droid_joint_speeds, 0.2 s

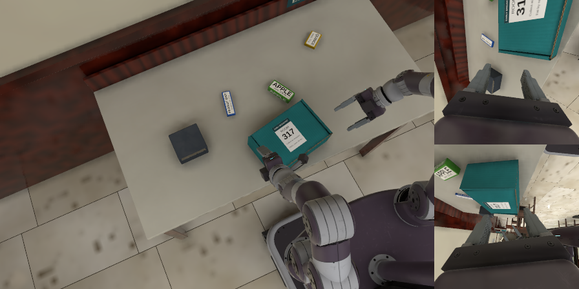R joints 23 18 33 99 -127 -60 13, 412 -168 963, 8 72 -69, -96 -13 -25, 70. L joints -11 -13 45 130 16 -23 83, 400 149 965, 65 -1 -76, -76 1 -65, 66. Torso joints 687. Base. Camera 148 374 2119, 30 -8 -95, -42 -91 -6

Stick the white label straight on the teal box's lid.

[0.11, -0.01, -0.11, -0.06, -0.15, -0.15, 0.12, 0.25, 0.57, -0.26, 0.01, 0.06, -0.91, 0.24, 0.42, 0.26, 0.000, 0.000, 0.000, 0.00]
